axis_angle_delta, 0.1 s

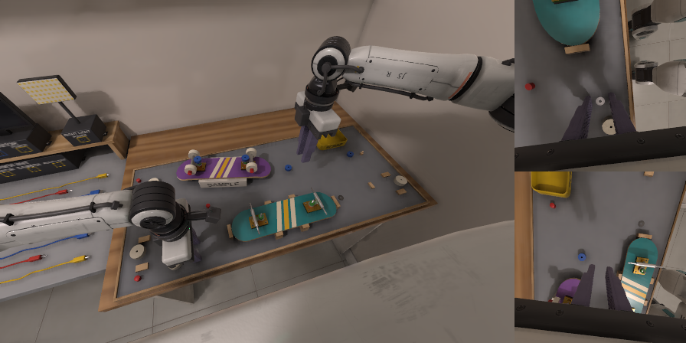R 470 -259 946, 0 0 -100, -100 0 0, 22. L 327 100 821, 0 0 -100, -100 0 0, 34. Base. Camera 142 -21 1348, 59 -17 -79, -28 -96 0

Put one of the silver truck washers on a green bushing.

right position: 0.0 0.0 0.0
left position: 0.0 0.0 -0.1; rotation: -0.80 -0.60 -0.01 0.1; gripper: 0.8
base: 0.0 0.0 0.0
